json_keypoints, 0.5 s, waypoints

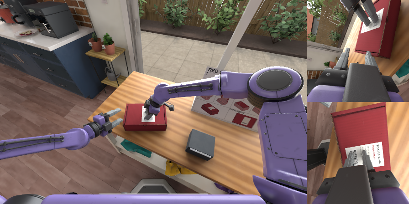R 491 35 94, 2 38 -93, 100 2 3, 29. L 458 184 139, 76 -54 -36, -47 -7 -88, 50. Base. Head 0 50. Camera 127 0 645, 64 0 -77, 0 -100 0
{"right": {"points": [488.5, -10.0, 204.9, 466.7, 35.0, 93.1, 515.4, 35.8, 94.6]}, "left": {"points": [366.6, 248.5, 182.8, 441.2, 181.1, 108.5, 474.2, 186.2, 170.1]}, "base": [0.0, 0.0, 0.000], "head": [0.000, 0.874]}

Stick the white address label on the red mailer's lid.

{"right": {"points": [495.2, -55.1, 253.4, 457.7, -10.4, 141.2, 537.4, -9.1, 143.4]}, "left": {"points": [367.0, 249.6, 182.5, 441.7, 182.2, 108.3, 474.7, 187.4, 169.9]}, "base": [0.1, 0.0, 0.000], "head": [0.003, 0.873]}
